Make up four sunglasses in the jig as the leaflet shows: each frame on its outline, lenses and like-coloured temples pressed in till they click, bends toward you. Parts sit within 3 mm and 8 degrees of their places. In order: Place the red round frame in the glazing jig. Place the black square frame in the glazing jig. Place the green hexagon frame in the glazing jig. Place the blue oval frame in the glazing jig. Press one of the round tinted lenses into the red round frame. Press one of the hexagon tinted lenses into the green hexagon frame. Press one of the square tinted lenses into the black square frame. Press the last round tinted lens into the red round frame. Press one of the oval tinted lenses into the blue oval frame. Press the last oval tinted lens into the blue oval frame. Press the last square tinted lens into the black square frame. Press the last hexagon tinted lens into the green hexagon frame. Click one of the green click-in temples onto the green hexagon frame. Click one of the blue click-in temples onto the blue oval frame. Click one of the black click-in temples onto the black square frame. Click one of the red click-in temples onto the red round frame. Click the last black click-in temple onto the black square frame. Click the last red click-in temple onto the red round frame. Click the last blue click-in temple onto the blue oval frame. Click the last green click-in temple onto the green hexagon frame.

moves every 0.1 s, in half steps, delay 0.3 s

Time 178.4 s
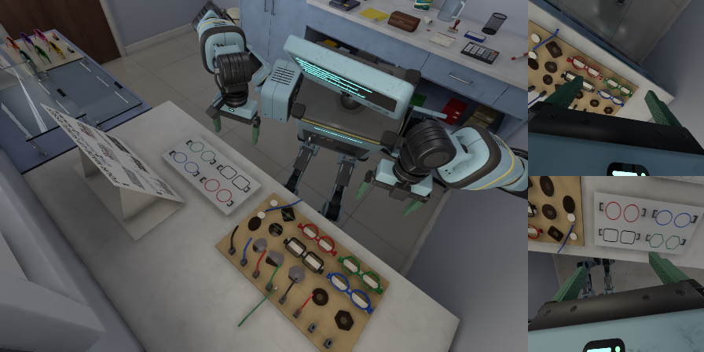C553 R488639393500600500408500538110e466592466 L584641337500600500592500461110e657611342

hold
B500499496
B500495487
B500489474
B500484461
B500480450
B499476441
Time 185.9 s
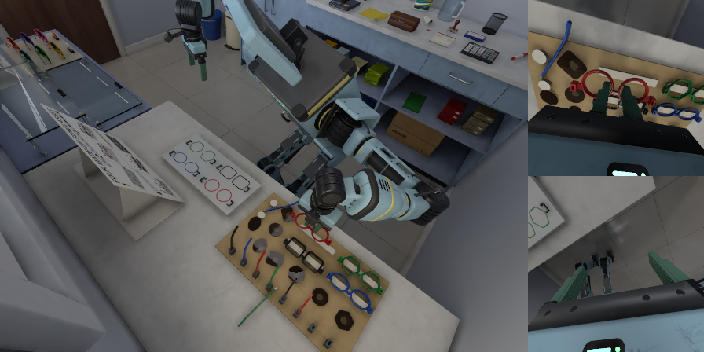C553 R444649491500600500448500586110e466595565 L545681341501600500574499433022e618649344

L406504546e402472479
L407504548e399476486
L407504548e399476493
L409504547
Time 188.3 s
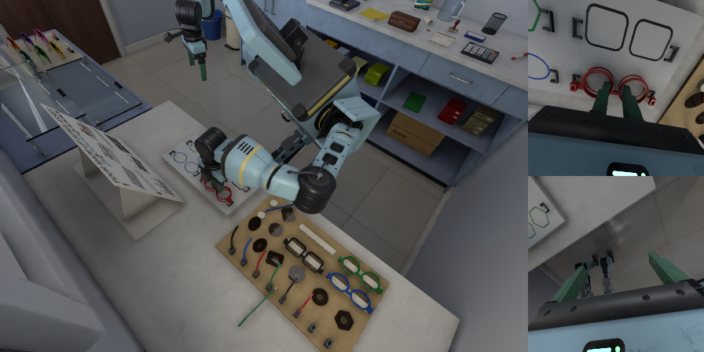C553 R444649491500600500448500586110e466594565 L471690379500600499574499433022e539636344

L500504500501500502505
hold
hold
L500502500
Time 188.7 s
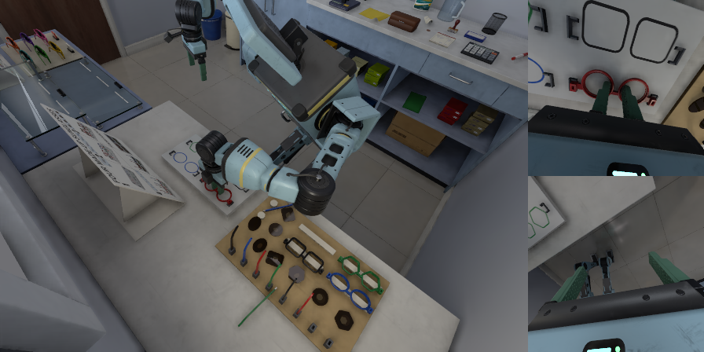C553 R444649491500600500448500586110e466594565 L471693380500600499574500432022e539638344

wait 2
L500500500500500500513
hold
L500498500
L500494500
L500478500
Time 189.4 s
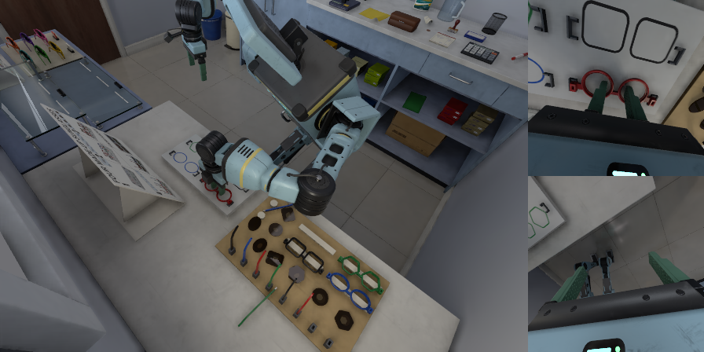C553 R444649491500600500448500586110e466594565 L471693380500600499574500432036e540638344

L502460499500500500504
L511444491
L527440479
L554460459e558482478
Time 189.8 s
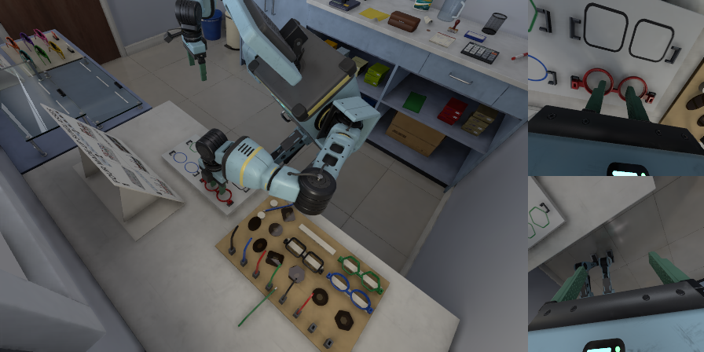C553 R444649491500600500448500586110e466594565 L471689379499600499574500432040e540637344

L575486440e586498467
L586502431e596510467
L587504432
L587506432
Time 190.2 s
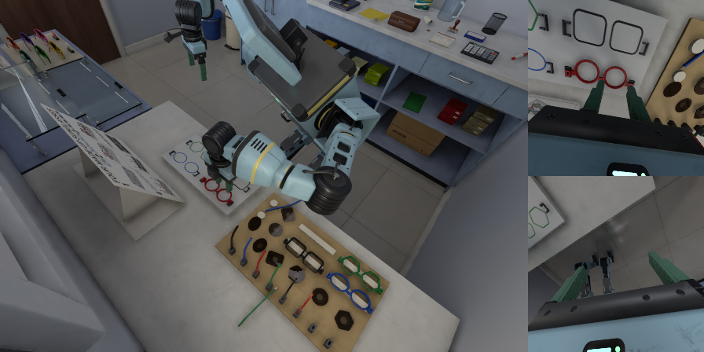C553 R444649491500600500448500586110e466595565 L479679373499600499574500432040e547633341

L587504432
L589504431
L588504429
L589506431502500499500
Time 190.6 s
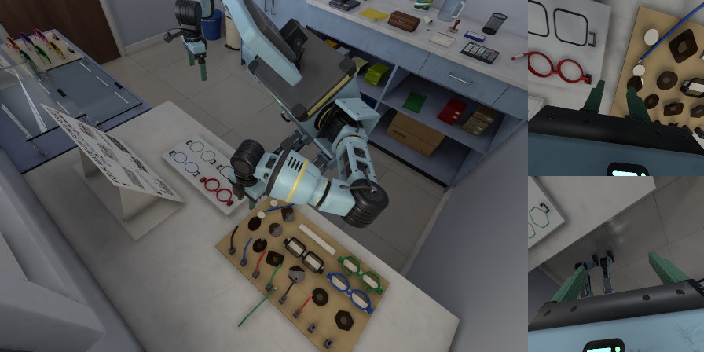C553 R444649491500600500448500586110e466595565 L499680357499600499574500432040e569636335

L587504432
L586504431
L586504431
L582504436
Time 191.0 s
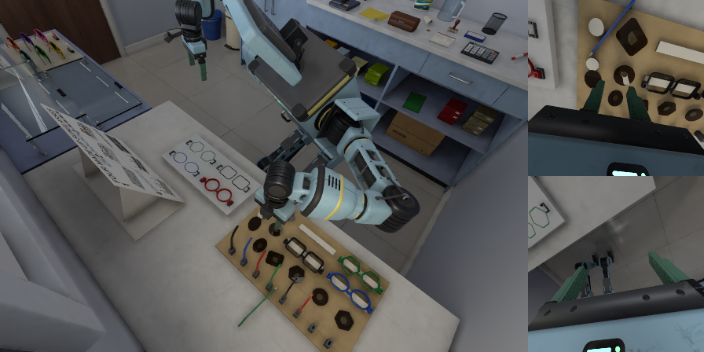C553 R444649491500600500448500586110e466595565 L518681342499600500574501432040e592642335

L573504444
L552504458
L531502474
L514500488
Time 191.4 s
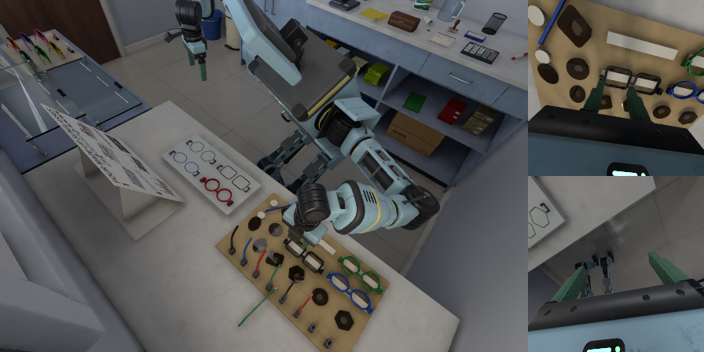C553 R444649491500600500448500586110e466595565 L537682327499600500574501432040e609647339

hold
L500500500
hold
hold
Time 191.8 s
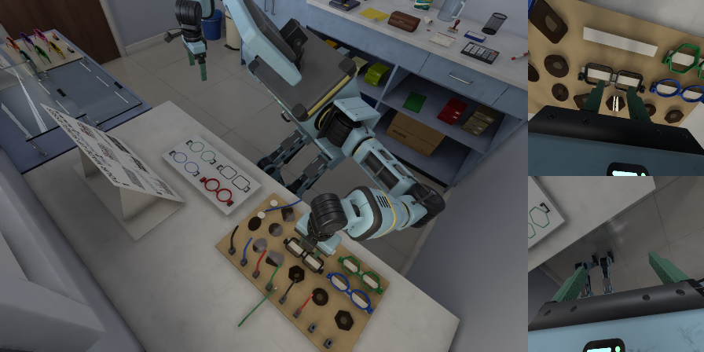C553 R444649491500600500448500586110e466595565 L543682322500600500574500432040e615648342

L496518501502498499500
L494534502
L494540502
L494538502
L497530499
L500522500
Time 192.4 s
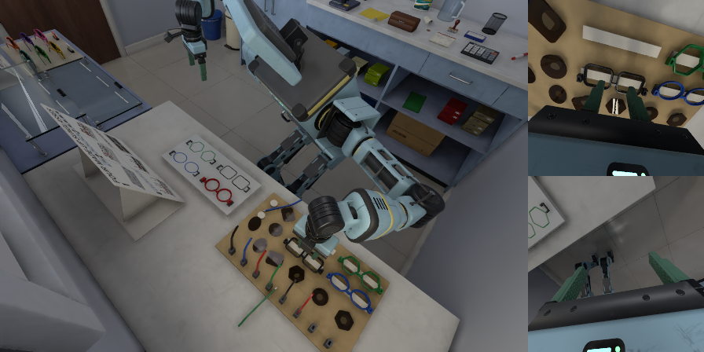C553 R444649491500600500448500586110e466595565 L542686322500600500574500433040e615649342

L500514500
hold
hold
L500498500500500500477
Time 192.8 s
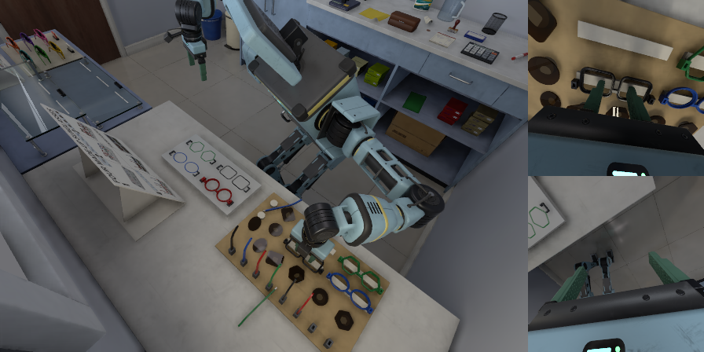C553 R444649491500600500448500586110e466595565 L541693322500600500574500433040e615649342

hold
hold
hold
hold
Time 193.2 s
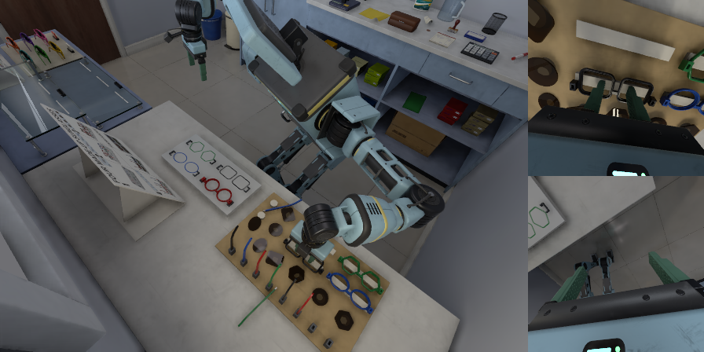C553 R444649491500600500448500586110e466595565 L541693322500600500574500433031e615649342

hold
L500480500500500500495
L499460503
L492446510
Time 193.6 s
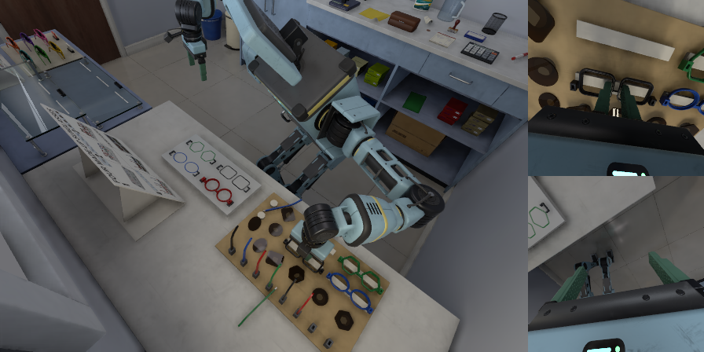C553 R444649491500600500448500586110e466595565 L541693322500600500574500433018e615649342

L483444521
L462466547
L441492571
L432504582
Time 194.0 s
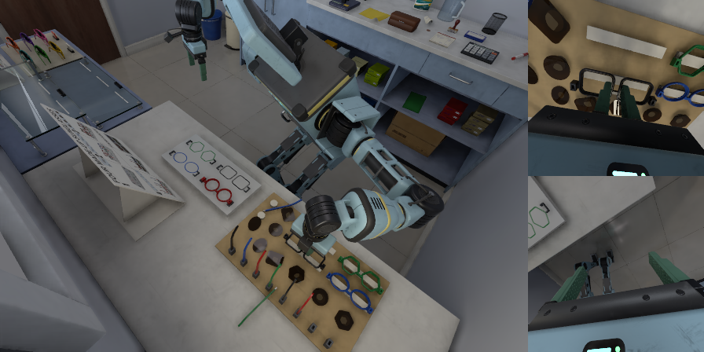C553 R444649491500600500448500586110e466595565 L541686323500600500574500433018e614648341

L430504586
L429504588500502500500e426484480
L429506588e418480482
L428506587e413482486
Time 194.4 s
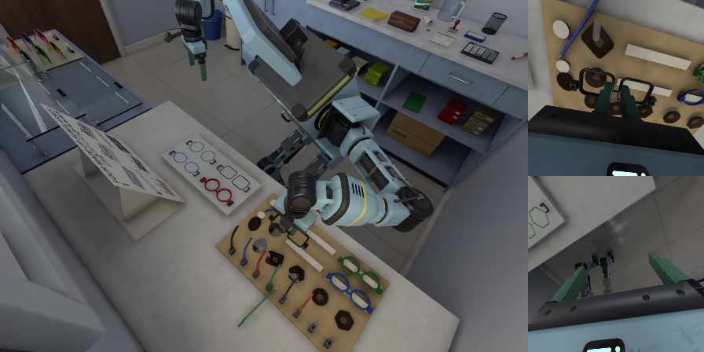C553 R444649491500600500448500586110e466595565 L527682340500600500574500433018e604646338

L428506587e403484492
L428504587
L430504586
L430504586
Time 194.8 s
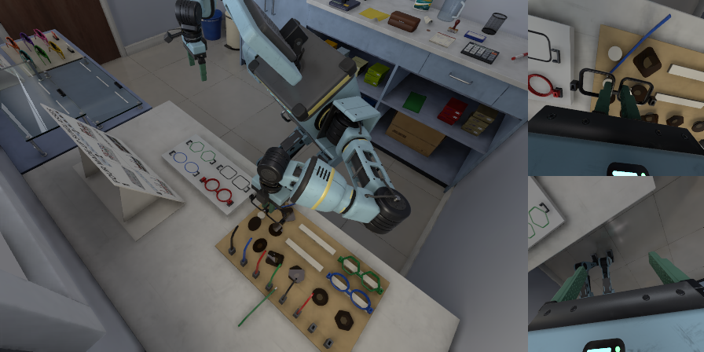C553 R444649491500600500448500586110e466594565 L512683359501600500574499433018e586643334

L430504586e393488523
L433506583e404482528
L441504573e413490532
L456504553e437498525
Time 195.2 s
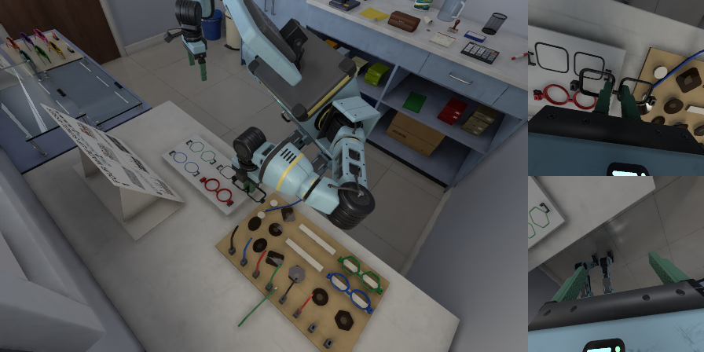C553 R444649491500600500448500586110e466595565 L498684376501600500574500433018e563640335

L473502532e462496518
L488498515e486496507
hold
hold
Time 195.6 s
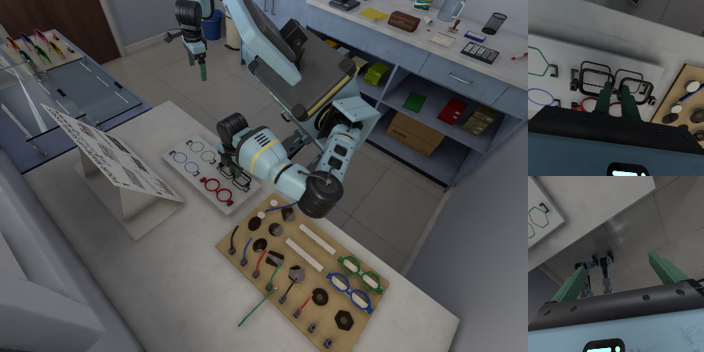C553 R444649491500600500448500586110e466595565 L485685392501600500574500432018e544638342

hold
hold
L502514499498500501500
L502526499
L500528500498500501500
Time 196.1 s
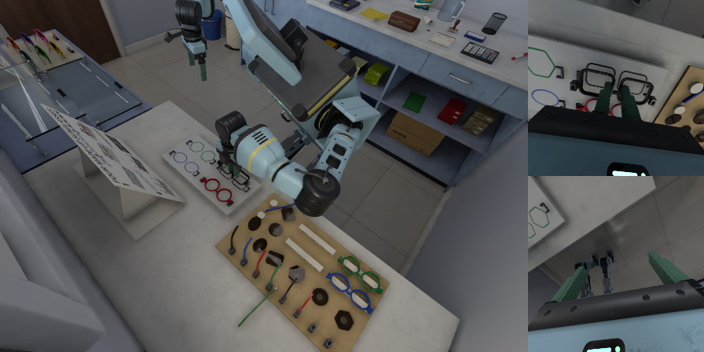C553 R444649491500600500448500586110e466595565 L484685394500600501574500432018e542638343

L501524502
L501520502
L500516500
L500510500
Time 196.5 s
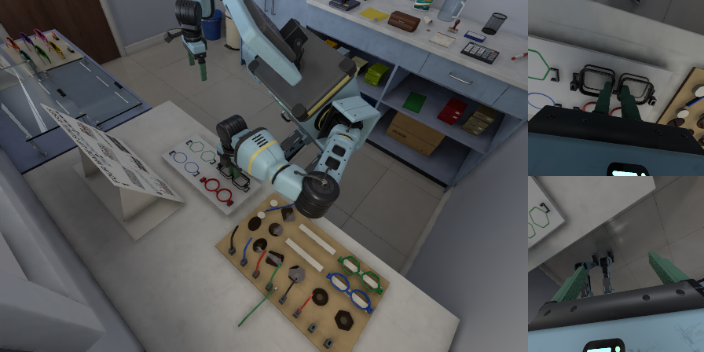C553 R444649491500600500448500586110e466595565 L484689394499600500574500432018e542640342

hold
hold
L500502500499500498518
L500500500
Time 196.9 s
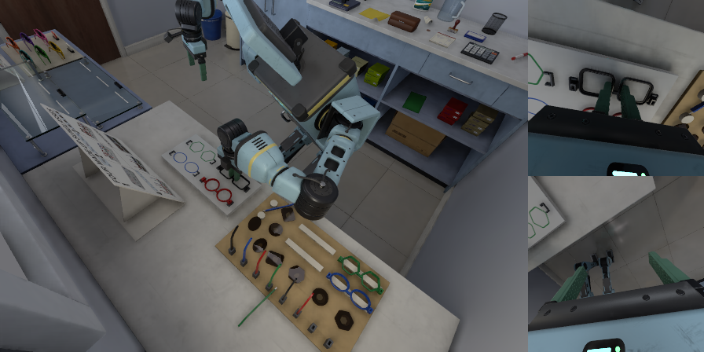C553 R444649491500600500448500586110e466595565 L484693394499600499574500432018e542642342

hold
L500496500
L500480500
L502464499500500500504
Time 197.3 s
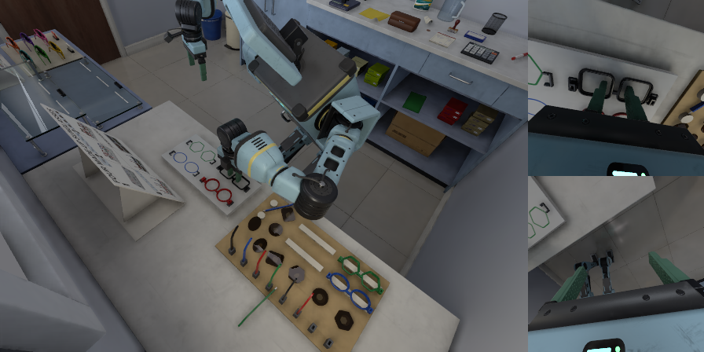C553 R444649491500600500448500586110e466595565 L484693394500600499574499432036e541641342

L507448496500498500500
L514442488501492502500
L533458471500470500500e545476484
L554478454500448500500e567484477
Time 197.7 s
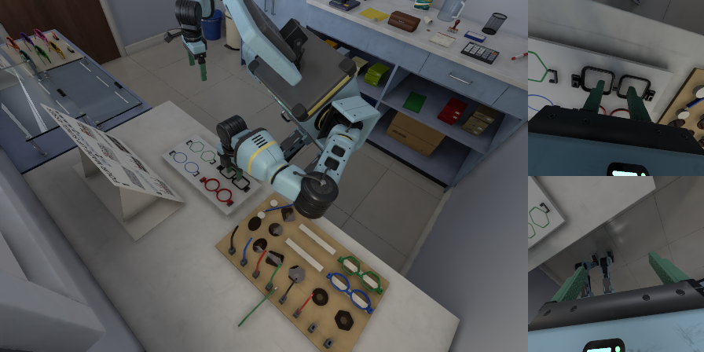C553 R444649491500600500448500586110e466595565 L484689394500600499574499432040e541640343

L569492442500434500500e593496469
L578502433500428500500
L581502431500426500500
L580502432500426500500
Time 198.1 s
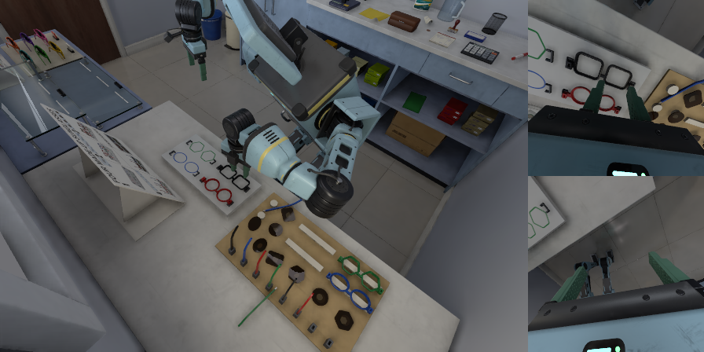C553 R444649491500600500448500586110e466594565 L491679388500600499587500450040e551635339

L580504432500426500500
L581502431500426500500e616518501
L581502431500426500500e613516511
L581504431500426500500
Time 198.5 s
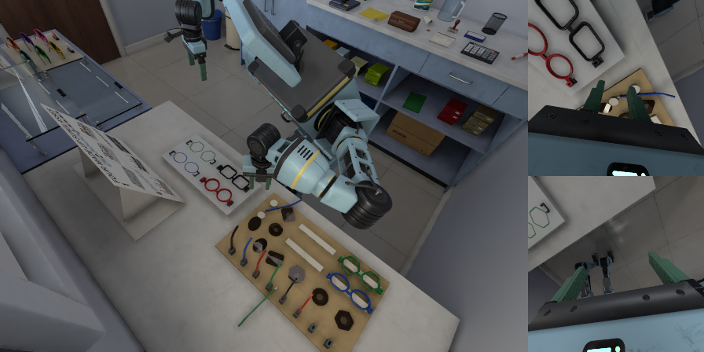C553 R444649491500600500448500586110e466595565 L507679375499600499600501497040e575638334

L581504431502426499500
L580502432500426500500
L581504431499426498500
L581504431500426500500
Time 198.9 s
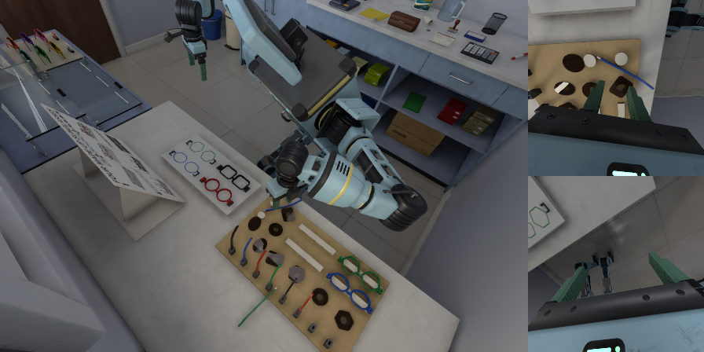C553 R444649491500600500448500586110e466594565 L525680359499600499585501552040e600643336

L580502432500428500500
L581502431499428498500
L580504432500426500500
L580504432500426500500
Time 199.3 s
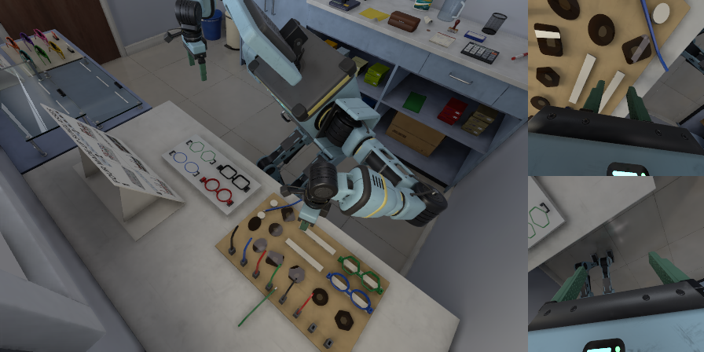C553 R444649491500600500448500586110e466595565 L545681342499600500537500593040e619649344

Re501500502 L581502431499426498500e542496534
L580502432499428498500e538476535
L575502436500432500500e529464529
L566502444500440500500e525462527
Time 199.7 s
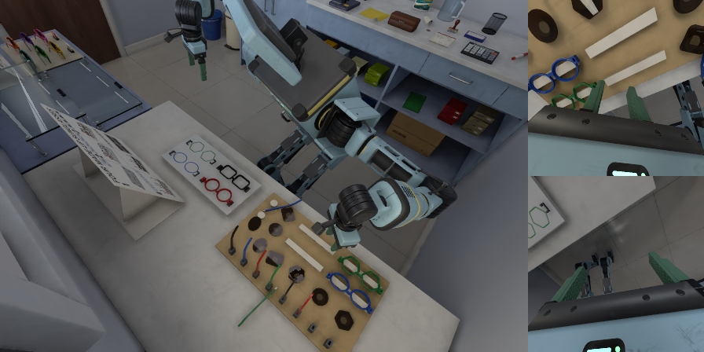C553 R444649491500600500448500586110e466595565 L563682327499600500481500598040e631652353

L547500459499458498500e513468516
L527500475499476498500e504482507
L511500488498488501500
hold
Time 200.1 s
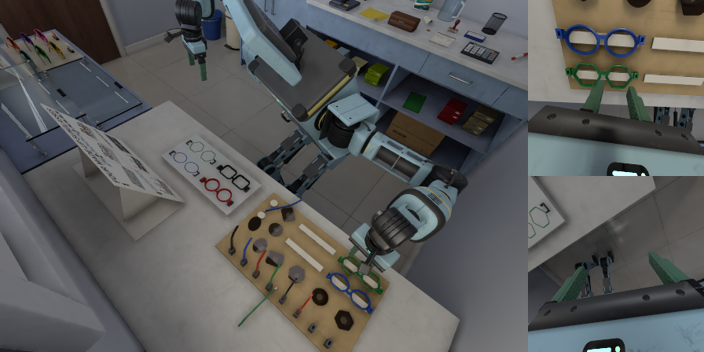C553 R444649491500600500448500586110e466594565 L580682313499600500434499575040e639646359

hold
hold
hold
L497518499
